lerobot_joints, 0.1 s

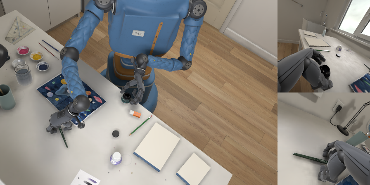R joints 61 34 -39 67 14 -102 99, 643 -458 -1, 5 2 -100, 3 -100 -2, 15, tips 17 24 107, 26 68 109, 6 44 75, -13 40 67. L joints 36 5 -74 109 -31 -80 131, 473 -120 31, 46 -70 -55, -83 -55 0, 66, tips 17 -6 123, 27 -88 125, 6 -88 124, -13 -40 67. Torso joints 238. Camera 1209 -352 1138, -55 22 -80, 12 98 18
{"right_j1.pos": 60.8, "right_j2.pos": 33.9, "right_j3.pos": -39.2, "right_j4.pos": 67.2, "right_j5.pos": 13.9, "right_j6.pos": -101.9, "right_j7.pos": 98.7, "right_grip.pos": 16, "right_thumb_x.pos": 17.3, "right_thumb_y.pos": 24.2, "right_thumb_z.pos": 107.4, "right_index_x.pos": 25.9, "right_index_y.pos": 68.0, "right_index_z.pos": 109.1, "right_middle_x.pos": 5.6, "right_middle_y.pos": 43.9, "right_middle_z.pos": 74.9, "right_ring_x.pos": -13.1, "right_ring_y.pos": 39.8, "right_ring_z.pos": 66.9, "left_j1.pos": 36.0, "left_j2.pos": 5.1, "left_j3.pos": -74.1, "left_j4.pos": 109.3, "left_j5.pos": -30.7, "left_j6.pos": -79.7, "left_j7.pos": 130.9, "left_grip.pos": 69, "left_thumb_x.pos": 17.1, "left_thumb_y.pos": -6.0, "left_thumb_z.pos": 123.4, "left_index_x.pos": 27.3, "left_index_y.pos": -88.2, "left_index_z.pos": 124.6, "left_middle_x.pos": 5.6, "left_middle_y.pos": -88.3, "left_middle_z.pos": 124.4, "left_ring_x.pos": -13.1, "left_ring_y.pos": -40.3, "left_ring_z.pos": 66.7, "t1.pos": 237.6}

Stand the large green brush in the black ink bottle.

{"right_j1.pos": 60.8, "right_j2.pos": 33.9, "right_j3.pos": -39.2, "right_j4.pos": 67.2, "right_j5.pos": 13.9, "right_j6.pos": -101.9, "right_j7.pos": 98.7, "right_grip.pos": 8, "right_thumb_x.pos": 17.3, "right_thumb_y.pos": 29.2, "right_thumb_z.pos": 107.4, "right_index_x.pos": 25.9, "right_index_y.pos": 63.0, "right_index_z.pos": 109.1, "right_middle_x.pos": 5.6, "right_middle_y.pos": 44.1, "right_middle_z.pos": 75.6, "right_ring_x.pos": -13.2, "right_ring_y.pos": 39.7, "right_ring_z.pos": 66.9, "left_j1.pos": 36.0, "left_j2.pos": 5.1, "left_j3.pos": -74.0, "left_j4.pos": 109.4, "left_j5.pos": -30.7, "left_j6.pos": -79.7, "left_j7.pos": 130.9, "left_grip.pos": 58, "left_thumb_x.pos": 17.1, "left_thumb_y.pos": -11.0, "left_thumb_z.pos": 123.4, "left_index_x.pos": 26.4, "left_index_y.pos": -82.3, "left_index_z.pos": 124.5, "left_middle_x.pos": 5.6, "left_middle_y.pos": -83.3, "left_middle_z.pos": 124.4, "left_ring_x.pos": -13.1, "left_ring_y.pos": -40.3, "left_ring_z.pos": 67.1, "t1.pos": 237.6}
